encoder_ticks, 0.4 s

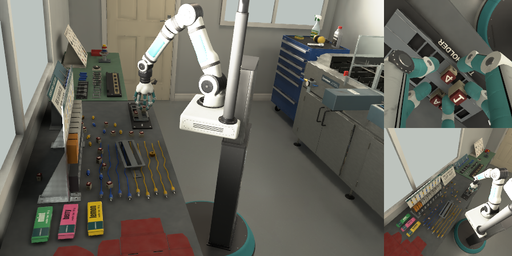R joints 17 21 124 -6 33 -120, 473 -138 67, 2 -7 -100, -31 95 -7, 48, tips 0 -32 147, 31 -9 146, 19 25 147, -19 26 146, -30 -10 146. Torso joints 693. Base. Camera -221 1751 883, 19 -89 -42, -97 -24 8
2239,2282,3462,1981,2423,680,48,0,-32,147,31,-9,146,19,25,147,-19,26,146,-30,-10,146,693,0,0,2048

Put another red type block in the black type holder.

2237,2311,3464,1976,2393,673,46,0,-32,147,30,-9,146,17,25,146,-17,26,146,-30,-10,146,693,0,0,2048
